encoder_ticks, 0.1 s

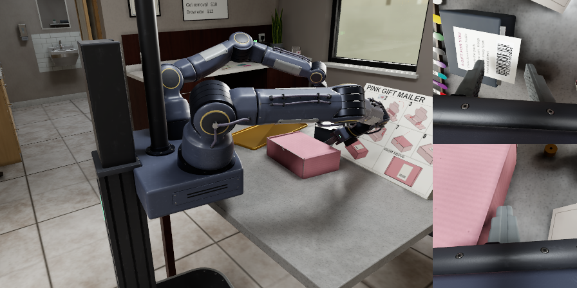R joints 18 86 46 45 -22 72 -100, 603 -27 64, -22 71 -67, 95 30 0, 0. L joints 3 73 33 55 -75 59 -31, 706 104 110, 36 10 -93, -89 -25 -37, 54. Torso joints 578. Base. Camera -245 -912 545, 38 85 -37, 91 -42 -4
2251,3023,2566,2562,1797,2867,908,0,2084,2874,2426,2677,1191,2721,1701,54,578,0,0,2048

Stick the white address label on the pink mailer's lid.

2251,3023,2566,2563,1797,2866,908,0,2085,2913,2414,2640,1187,2699,1688,54,578,0,0,2048
